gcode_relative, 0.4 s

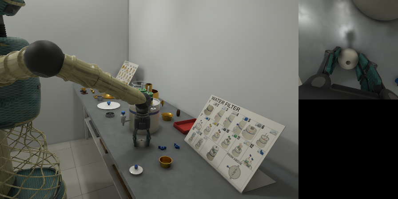R 767 -407 22, 0 0 -100, 99 -16 0, 54. Base. Camera 552 -1304 557, 25 92 -31, 97 -25 4

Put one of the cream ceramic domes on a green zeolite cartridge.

G91 G1 X0.3 Y0.5 Z38.8 A0.0 B0.0 C0.0 S43.7
